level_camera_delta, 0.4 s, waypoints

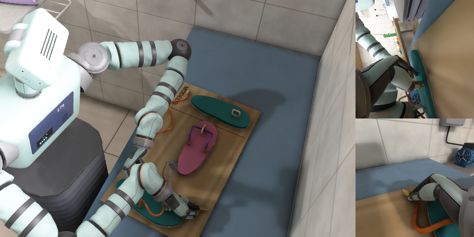R 85 1054 493, 65 72 25, 36 0 -93, 0, tips 15 35 106, 13 50 106, 5 37 59. L -93 1038 569, 37 64 -68, 88 0 48, 9, tips 13 -24 104, 13 -55 105, 5 -36 63. Base. Camera 1874, 2 78 63, 100 -3 0

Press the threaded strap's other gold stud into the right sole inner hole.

R498487505500500500500t499513495i502489496m500500500 L501500499501500501499t500500500i500500500m500500500
